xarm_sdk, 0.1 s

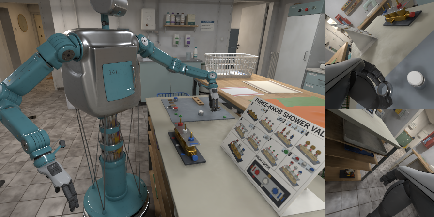R 331 -461 798, 0 0 -100, 100 0 0, 96, tips 15 -12 123, 21 106 124, 4 106 125. L 445 528 860, 0 1 -100, -70 71 0, 36, tips 15 -19 124, 24 -69 125, 7 -70 125. Base. Camera 915 -680 1337, -56 75 -36, 80 60 1
right.set_servo_cartesian([330.7, -460.6, 798.2, 180.0, 0.0, 90.0])
right.set_gripper_position(850)
right.move_thumb(15.0, -12.0, 123.1)
right.move_index(21.2, 105.6, 124.3)
right.move_middle(4.0, 106.3, 125.3)
left.set_servo_cartesian([445.1, 528.1, 860.2, 179.9, 0.3, -135.5])
left.set_gripper_position(317)
left.move_thumb(15.3, -18.8, 124.4)
left.move_index(24.0, -69.3, 125.1)
left.move_middle(6.6, -70.0, 125.4)
base.move(0.0, 0.0, 0.0)

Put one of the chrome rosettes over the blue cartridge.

right.set_servo_cartesian([330.7, -460.7, 798.1, 180.0, 0.0, 90.0])
left.set_servo_cartesian([453.8, 487.7, 892.2, 180.1, 0.2, -135.5])
left.set_gripper_position(186)
left.move_thumb(15.4, -26.0, 123.5)
left.move_index(23.7, -66.5, 124.5)
left.move_middle(6.5, -66.1, 124.4)
base.move(-0.1, 0.0, 0.0)
